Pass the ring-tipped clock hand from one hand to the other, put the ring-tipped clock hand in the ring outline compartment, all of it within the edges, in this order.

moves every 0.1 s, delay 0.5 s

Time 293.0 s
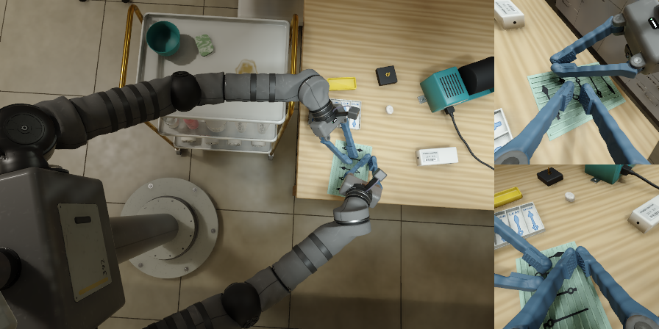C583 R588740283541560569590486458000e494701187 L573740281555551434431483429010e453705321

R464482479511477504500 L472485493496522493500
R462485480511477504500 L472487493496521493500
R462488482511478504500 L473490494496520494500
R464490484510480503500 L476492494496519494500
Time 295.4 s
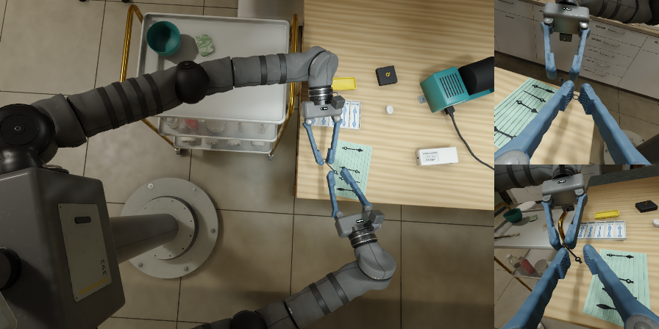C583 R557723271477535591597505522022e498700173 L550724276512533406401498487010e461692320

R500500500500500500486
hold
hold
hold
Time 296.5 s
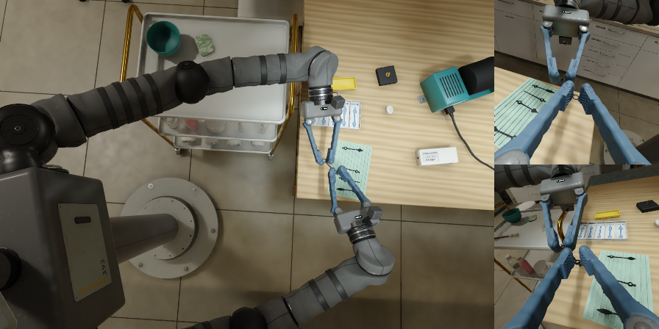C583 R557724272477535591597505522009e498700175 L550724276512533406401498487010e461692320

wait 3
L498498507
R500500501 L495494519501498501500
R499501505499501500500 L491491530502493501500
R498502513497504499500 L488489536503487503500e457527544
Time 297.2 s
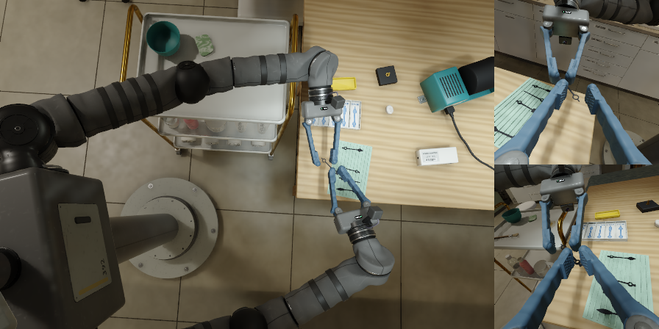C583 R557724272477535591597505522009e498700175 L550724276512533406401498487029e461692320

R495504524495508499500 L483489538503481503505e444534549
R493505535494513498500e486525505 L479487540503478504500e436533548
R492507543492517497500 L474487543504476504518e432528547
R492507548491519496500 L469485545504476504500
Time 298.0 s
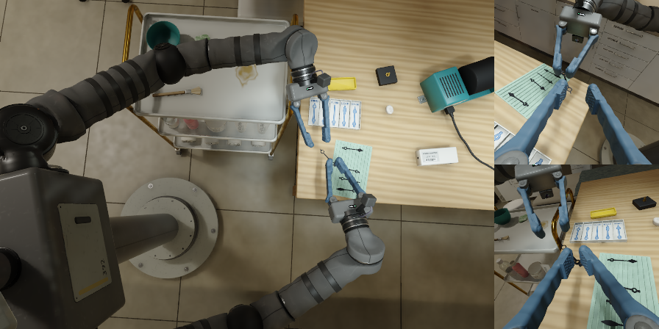C583 R555726282488542590599505511009e494706176 L543719293532539414407494463047e439703340

R494507534492519495500 L451486550503479504500e426487528
R495508530492518496500 L450487549503480504500
R495508527492518496500e497494523 L449487549503481504500
R497508523492517496500e500489521 L448488548503482504500
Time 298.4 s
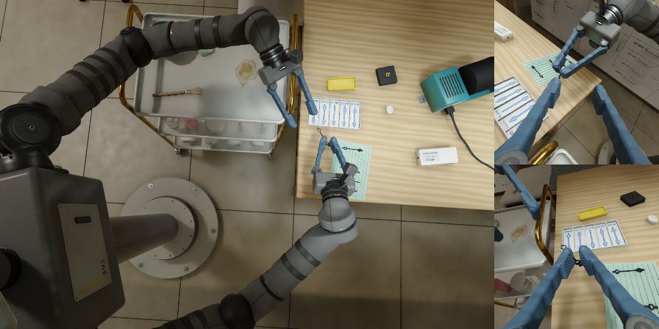C583 R553729297510552585599499488009e490711181 L530715309552545427421492439051e415706353

R497508520493516496500e504483518 L449488546503483504500
R497507518493515497500e509475516 L451489542503485503500e437472506
R498508515493514497500e515465514 L460491534503488503500e452485499
R499508513494514497500e517457515 L473495522
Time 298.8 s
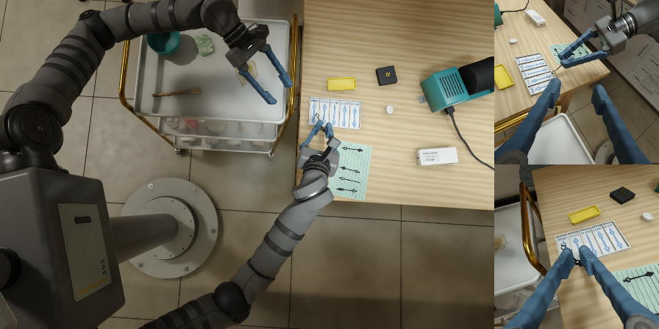C583 R551732307529558576595493469009e487712189 L514711325566550443438492422051e391701361

R500508511494512497500e514458517
R500508509495510498500e508467518
R500507506e503478515
R500504504498504500500e501488510
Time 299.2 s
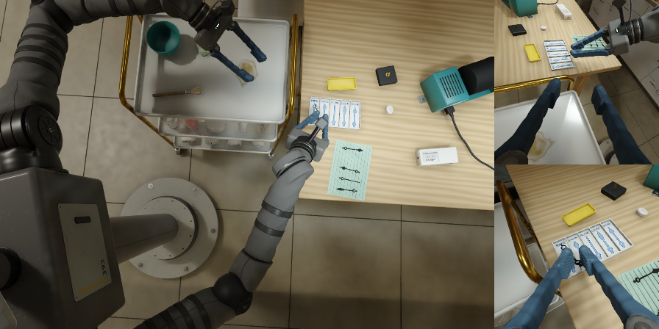C583 R550734313542562567589487456009e488707193 L500707338572553456452493412051e374692365

R500502502
hold
hold
hold
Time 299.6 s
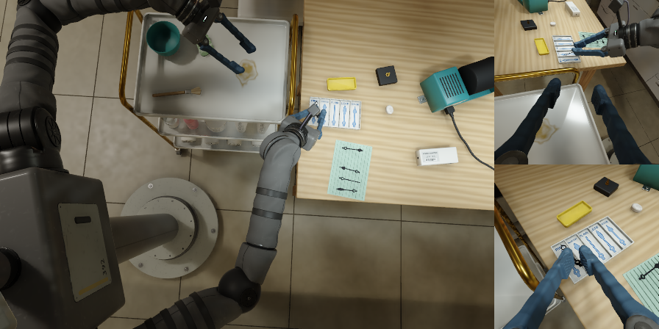C583 R549737317552564557582481446009e493695198 L495706342573555460456493410051e366691364

R499505500
R499509500500501500500
R499512500e498502502
R499512501e499501502
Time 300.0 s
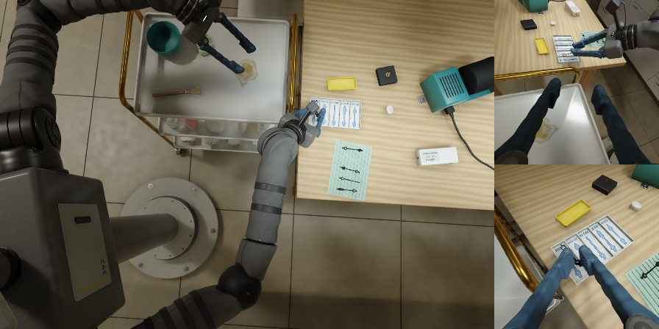C583 R549737317553564555581481444009e493692201 L495706342573555460456493410051e366691364

R500510501e500498501
R500508501e501497501
R500506500e501496501
R500505500e502495500
hold
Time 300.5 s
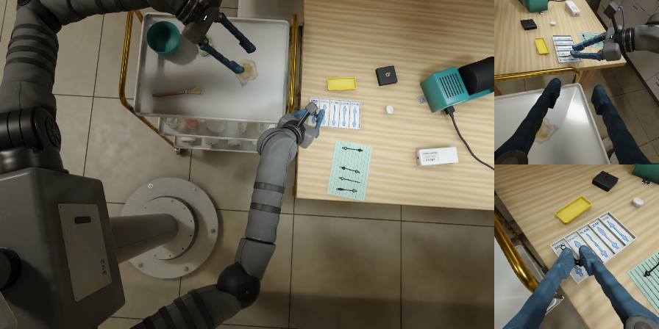C583 R549740317554565554580481444009e492693201 L495706342573555460456493410051e366691364

hold
hold
hold
R500500500500500501507
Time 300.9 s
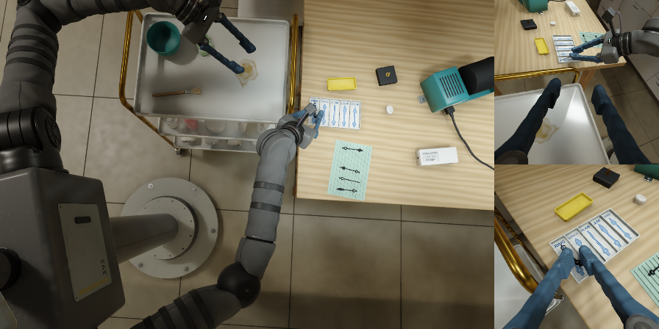C583 R549743318554564554580481444009e492692202 L495706342573555460456493410051e366691364

hold
hold
hold
hold
hold
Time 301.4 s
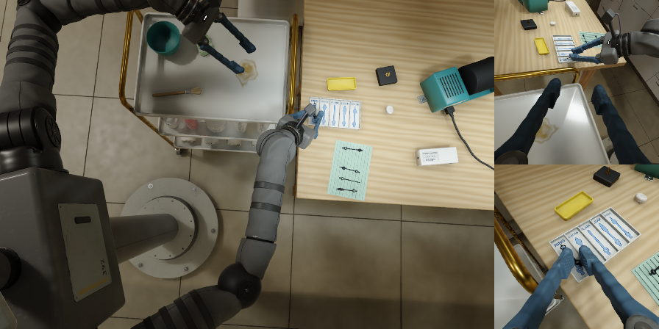C583 R549743318554564554580481444009e493691202 L495706342573555460456493410051e366691364

R499498500 L500499500
R498489498e506490496
R496478496500500499527e511478492
R492465491e519462485
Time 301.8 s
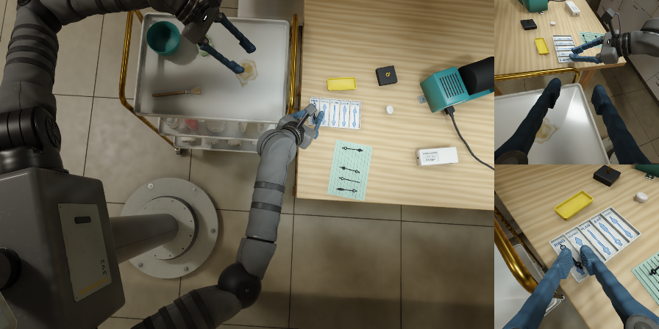C583 R549743317553565554580481444016e493691202 L495706342573555460456493410051e366691364

R486458486500500500519e522449480
R482455481e521449476
R480457478
R481462479
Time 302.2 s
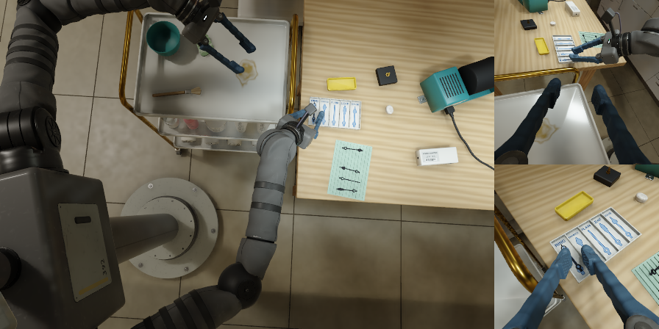C583 R549742318553565555581481444016e493691202 L495706342573555460456493410051e366691364

R482467482
R485474485
R488480488
R493488492
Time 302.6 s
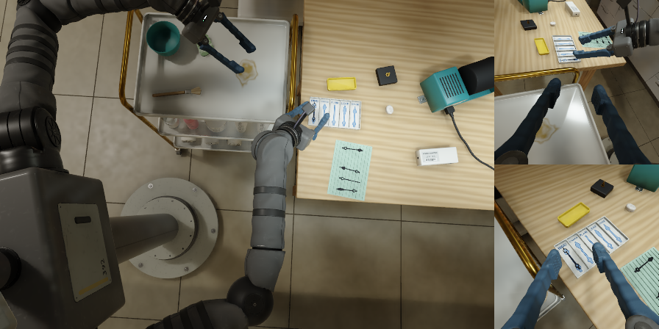C583 R545728313554564555580481443051e501674194 L495706342573555460456493410051e366691364

hold
R498498499
hold
hold
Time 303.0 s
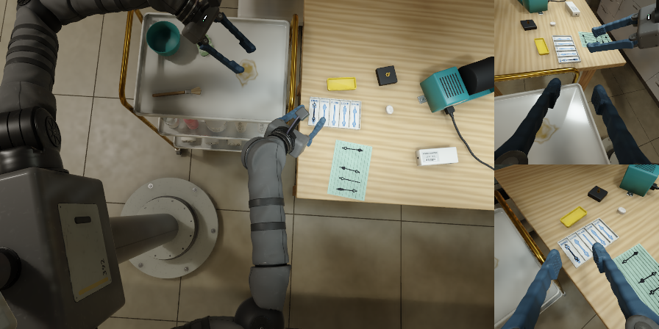C583 R539718307554564555580481444051e504667188 L495706342573555460456493410051e366691364

hold
hold
hold
hold
